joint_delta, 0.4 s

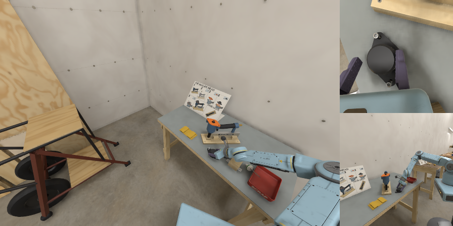R joints 46 76 55 115 45 -17 64, 594 48 835, 46 52 -72, 74 -67 0, 66. Torso joints 583. Camera 21 214 1582, 73 27 -63, 34 -94 0

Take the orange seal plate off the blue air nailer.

R491447492502521542497500
